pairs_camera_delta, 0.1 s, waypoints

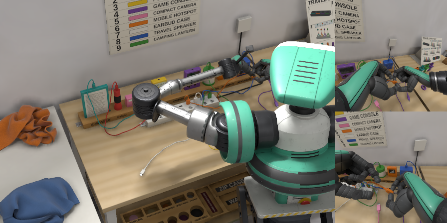R 352 -132 1908, -64 67 36, -27 -65 71, 0, tips 18 36 106, 19 54 108, 6 45 63, -10 43 56, -22 42 51. L 330 -161 1842, 70 36 62, 28 65 -70, 12, tips 15 -28 124, 15 -66 125, 7 -43 75, -10 -41 66, -21 -39 59. Base. Camera 1324, 1 -74 -67

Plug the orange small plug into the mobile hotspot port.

R: position x=+0 y=-1 z=+1 rotation rx=+0.1 ry=+0.7 rz=-0.1 grip=+1 thumb thumb_x=+1 thumb_y=+8 thumb_z=-4 index index_x=+1 index_y=-9 index_z=-5 middle middle_x=+0 middle_y=+0 middle_z=+0 ring ring_x=+0 ring_y=+0 ring_z=+0 little little_x=+0 little_y=+0 little_z=+0 | L: position x=+0 y=-1 z=+3 rotation rx=-0.1 ry=+0.0 rz=+0.0 grip=+1 thumb thumb_x=+0 thumb_y=+1 thumb_z=+0 index index_x=+0 index_y=-1 index_z=+0 middle middle_x=-1 middle_y=+0 middle_z=+0 ring ring_x=+0 ring_y=+0 ring_z=+0 little little_x=+0 little_y=+0 little_z=-1 | base forward=+0 left=+0 turn_left=+0.0
